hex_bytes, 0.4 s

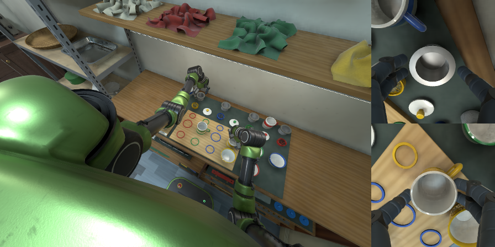R 295 705 296, 16 98 6, 36 0 -93, 59, tips 0 -38 145, 12 38 147, -12 38 146. L 122 727 703, 0 100 0, 91 0 42, 75, tips 0 46 145, 12 -46 146, -12 -46 147. Base. Camera 1630, 0 86 51, 100 0 0

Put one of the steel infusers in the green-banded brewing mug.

80380280C800800800A738007D17FE8008238098008238098018058008008008007128007C980080082E80980083F800800800800
